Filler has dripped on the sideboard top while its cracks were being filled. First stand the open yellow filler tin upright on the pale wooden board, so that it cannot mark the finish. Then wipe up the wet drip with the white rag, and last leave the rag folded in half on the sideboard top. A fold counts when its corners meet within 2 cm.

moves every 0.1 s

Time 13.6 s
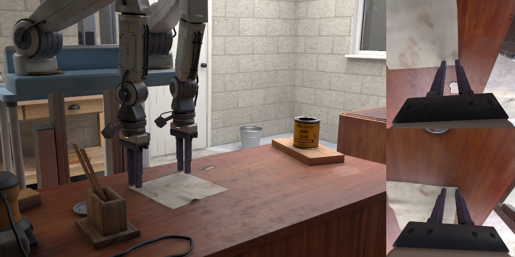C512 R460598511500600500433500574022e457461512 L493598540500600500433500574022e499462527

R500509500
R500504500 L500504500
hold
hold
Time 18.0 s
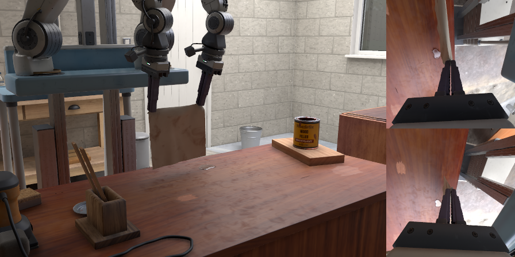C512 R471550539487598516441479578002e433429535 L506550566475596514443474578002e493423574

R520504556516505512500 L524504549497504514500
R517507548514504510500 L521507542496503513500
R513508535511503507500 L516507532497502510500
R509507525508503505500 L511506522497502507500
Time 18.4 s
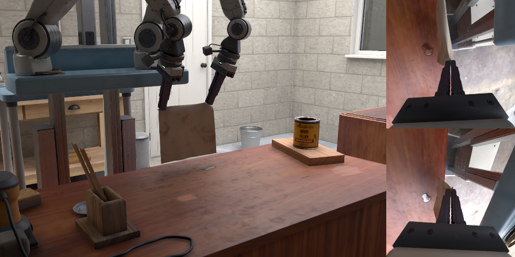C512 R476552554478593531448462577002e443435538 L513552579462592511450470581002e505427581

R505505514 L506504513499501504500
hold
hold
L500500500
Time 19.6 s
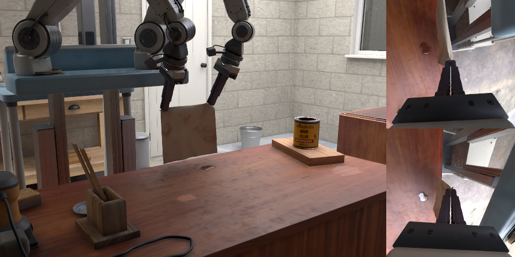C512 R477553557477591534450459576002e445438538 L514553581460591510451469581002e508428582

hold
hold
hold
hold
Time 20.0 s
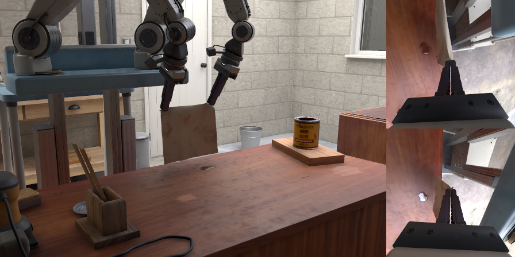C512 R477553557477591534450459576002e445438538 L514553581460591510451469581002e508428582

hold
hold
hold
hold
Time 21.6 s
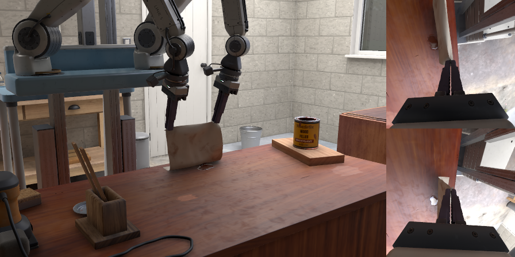C512 R482568549486597522447474581002e452444538 L518568574476597509447480582002e516435575

R516530478487500491500 L515531478496500485500
R515529478487500491500 L515529479496500486500
R514526479489500492500 L514527479496500487500
R513524480491500494500 L514524480496500489500
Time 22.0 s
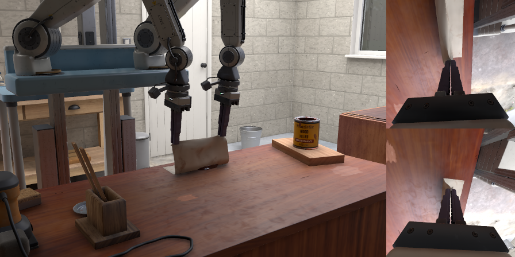C512 R487577542494599508445490583002e456448539 L523577567491599504445491583002e520440569

R512520482493500495500 L512520482497500492500
R512516483 L512516483498500495500
R511514484497500498500 L511514484498500496500
R510513484497500498500 L511512485
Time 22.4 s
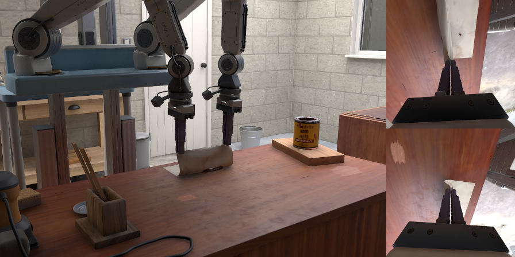C512 R490583537498600503445496583002e459453537 L527583561497600502444497583002e523445564

R510513484 L510512485499500497500
R510512485 L510512485499500498500
R510511485498500499500 L510511485499500498500
R510510484 L511511484499500498500
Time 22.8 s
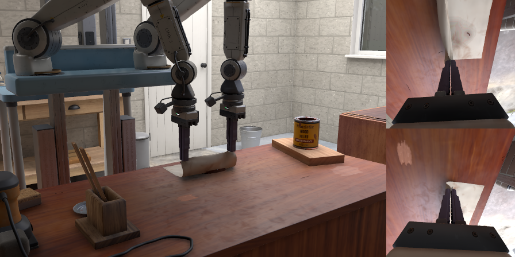C512 R493587532499600501445499583002e461457535 L530587556499600501444499583002e524449560

R511509484498500499500 L511509484
R511507483 L512507483
R512506482 L512505483
R512505482 L512504483
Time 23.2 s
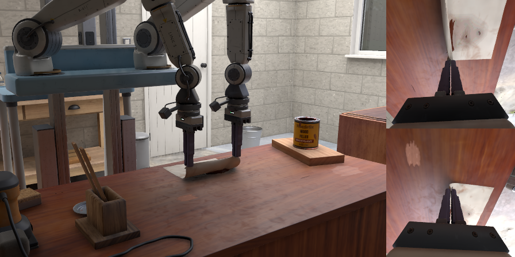C512 R497589527500600500445500583002e463460532 L534589551500600500444500583002e525452557

R512504482 L512504482
R512504483 L512505482
R511504482 L512504482
R512504483 L512504483
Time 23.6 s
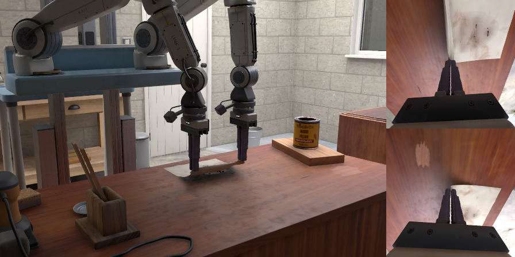C512 R501590521500600500445500583002e464463528 L537590545500600500444500583002e525455554

R512505482 L512504483
R512505482 L512505483
R512505482 L512505482
R512504482 L512504482
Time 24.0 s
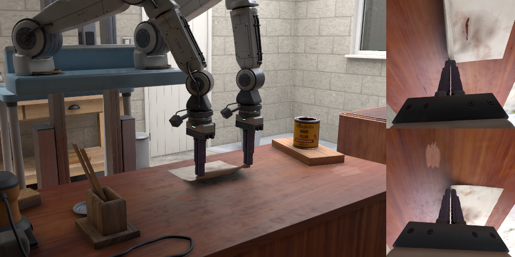C512 R505592515500600500445500583002e465467525 L541592540500600500444500583002e525457551

R511504482 L512504482
R512504483 L512504482
R511505483 L512504483
R512504482 L512505483
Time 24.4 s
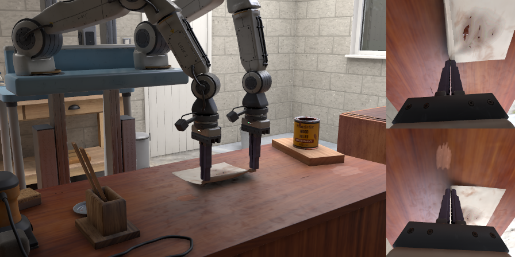C512 R508593510500600500445500583002e465471522 L545593534500600500444500583002e525460549

R512505482 L512505483
R512505482 L512505482
R511506483 L512506482
R511507483 L512507483
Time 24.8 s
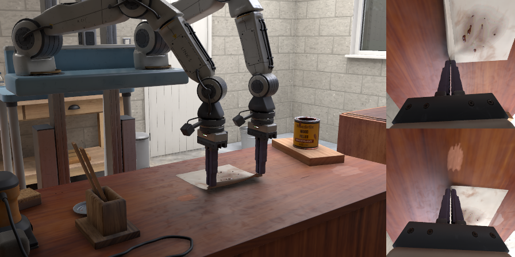C512 R512595504500600500445500583002e466476519 L549595528500600500444500583002e526464547

R511507484 L511507484
R510508485 L510507485
R508506487 L508506488
R506505491 L506505491
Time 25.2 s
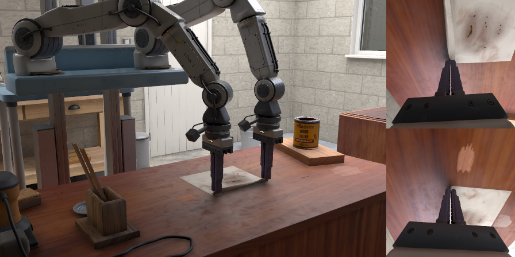C512 R515597499500600500445500583002e467481516 L552597524500600500444500583002e526468545

hold
L502501497
R501500499
hold
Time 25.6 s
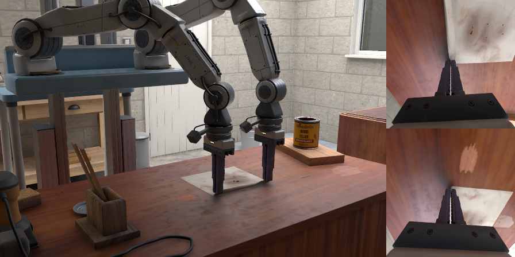C512 R516598498500600500445500583002e467482515 L552598523500600500444500583002e527469544

hold
hold
hold
hold
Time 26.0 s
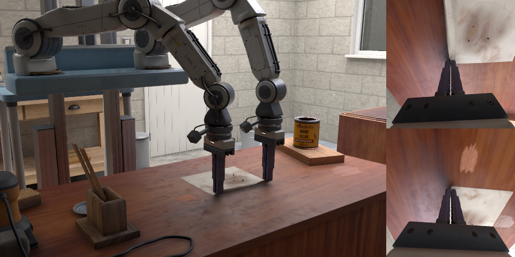C512 R516598498500600500445500583002e467482515 L552598523500600500444500583002e527469544

hold
hold
hold
hold
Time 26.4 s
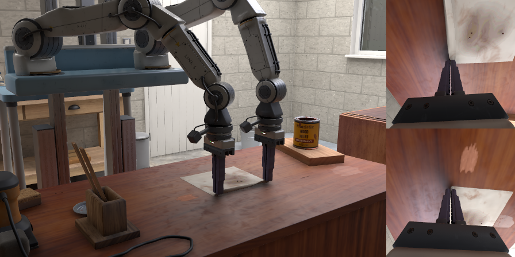C512 R516598498500600500445500583002e467482515 L552598523500600500444500583002e527469544

hold
hold
hold
hold
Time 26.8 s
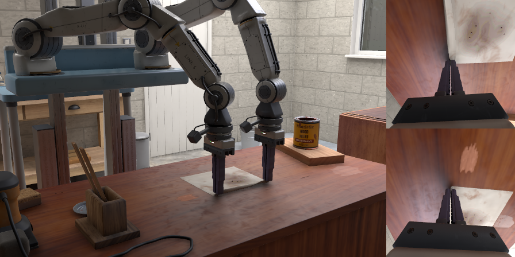C512 R516598498500600500445500583002e467482515 L552598523500600500444500583002e527469544

hold
hold
hold
hold
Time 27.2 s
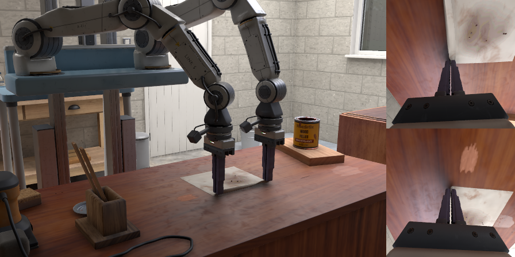C512 R516598498500600500445500583002e467482515 L552598523500600500444500583002e527469544

hold
hold
hold
hold
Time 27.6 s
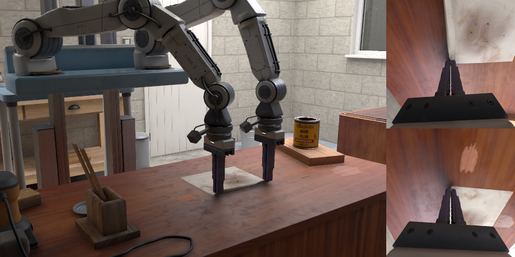C512 R516598498500600500445500583002e467482515 L552598523500600500444500583002e527469544

hold
hold
hold
hold
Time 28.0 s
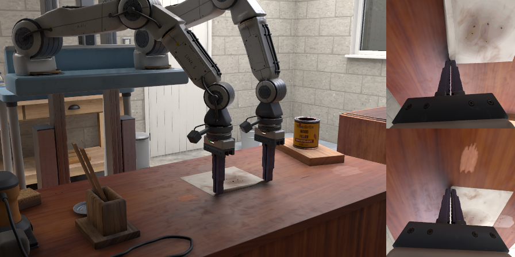C512 R516598498500600500445500583002e467482515 L552598523500600500444500583002e527469544

hold
hold
hold
hold
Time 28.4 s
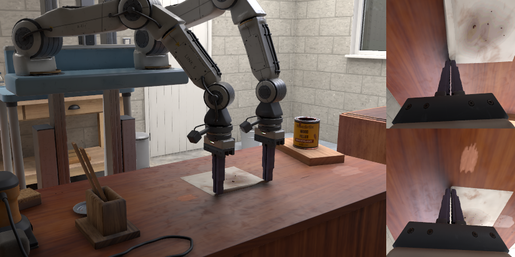C512 R516598498500600500445500583002e467482515 L552598523500600500444500583002e527469544

hold
hold
hold
hold
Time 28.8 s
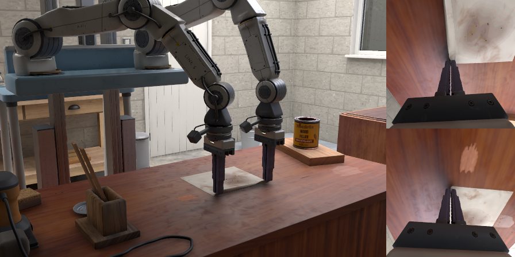C512 R516598498500600500445500583002e467482515 L552598523500600500444500583002e527469544

hold
hold
hold
hold
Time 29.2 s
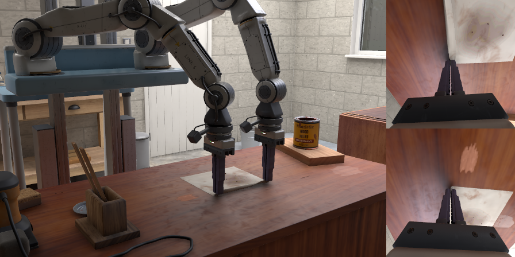C512 R516598498500600500445500583002e467482515 L552598523500600500444500583002e527469544

hold
hold
hold
hold
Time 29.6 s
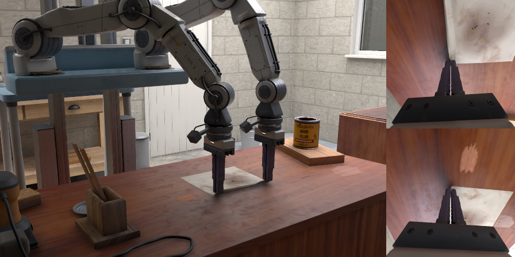C512 R516598498500600500445500583002e467482515 L552598523500600500444500583002e527469544

hold
hold
hold
hold
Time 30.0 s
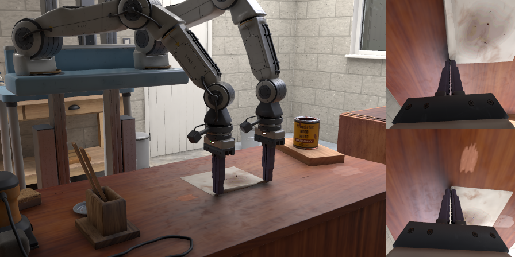C512 R516598498500600500445500583002e467482515 L552598523500600500444500583002e527469544

hold
hold
hold
hold
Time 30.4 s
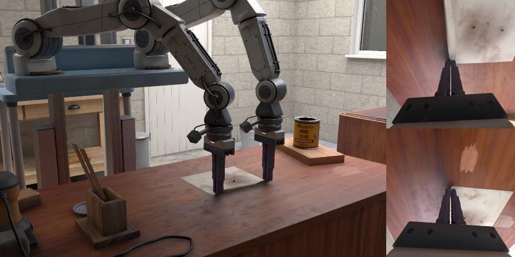C512 R516598498500600500445500583002e467482515 L552598523500600500444500583002e527469544

hold
hold
hold
hold
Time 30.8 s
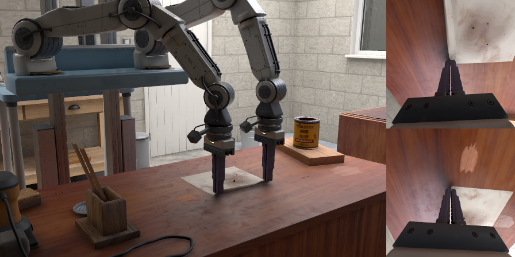C512 R516598498500600500445500583002e467482515 L552598523500600500444500583002e527469544

hold
hold
hold
hold
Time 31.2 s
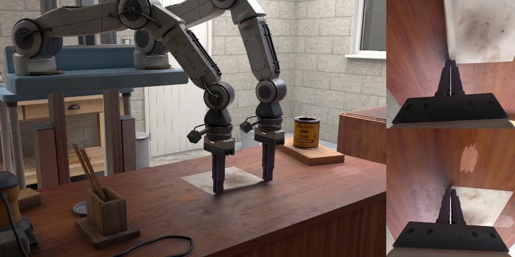C512 R516598498500600500445500583002e467482515 L552598523500600500444500583002e527469544

hold
hold
R498496502 L498496503
R495490506 L496491506
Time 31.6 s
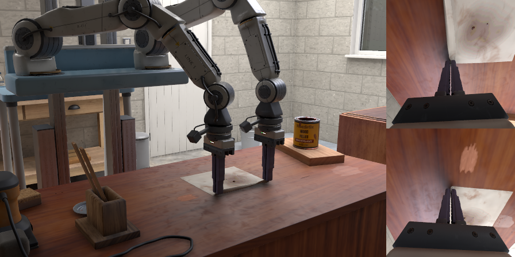C512 R516598498500600500445500583002e467482515 L552598523500600500444500583002e527469544

R491482512 L492482512
R487475519 L488475518500501500500
R483473525500501500500 L484473524
R479474530 L481474529
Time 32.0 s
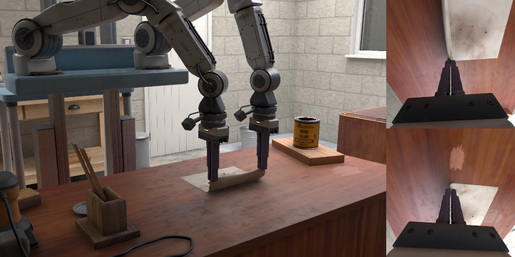C512 R512590505500600500445500584002e465473518 L549590529500600500445500584002e525461547

R476480534 L478480532500501500500
R474485537500501500500 L476485535500502500500
R473492538500502501500 L474492536
R473499538 L475499537
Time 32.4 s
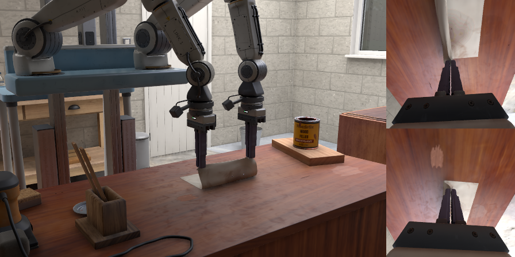C512 R504586516500600499446501584002e463463525 L541586540500600500446500584002e522453553

R474506537 L475506536500501500500
R475512535501501500500 L476511535
R478516532 L479516531500501500500
R481519528500501500500 L482519527
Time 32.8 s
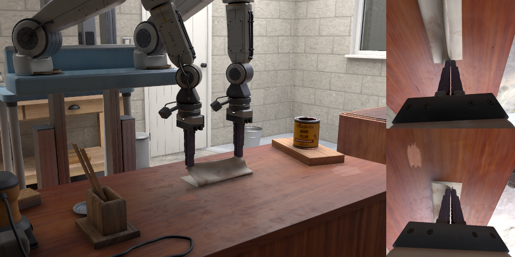C512 R497588526500600500447500585002e463460531 L534588549500600500447500585002e524452556

R486520521500501500500 L487520520
R490520514 L491520513500501500500
R495519506 L495519506
R498517501 L499517501
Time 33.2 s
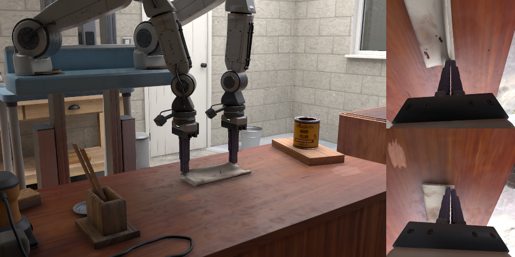C512 R493595532500600500448500585002e465464535 L531595555500600500448500585002e529458556

R501513499 L501513499
R501509498 L501509498
R501505499
hold
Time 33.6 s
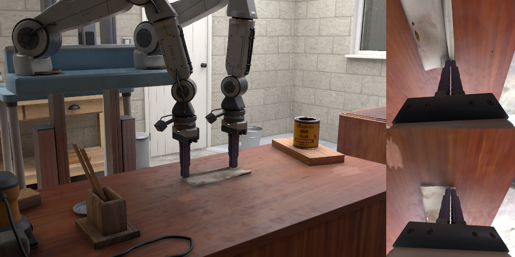C512 R494599532500600500448500585002e466467534 L531598554500600500448500585002e530461555

hold
R500500500
hold
hold
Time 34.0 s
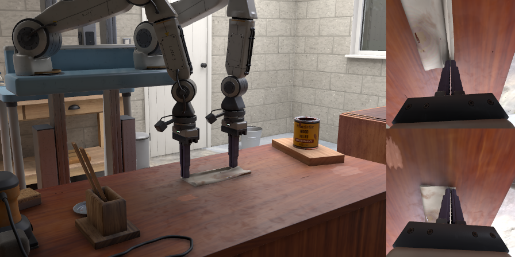C512 R494599532500600500448500585002e466467534 L531599554500600500448500585002e530461555

hold
hold
hold
hold
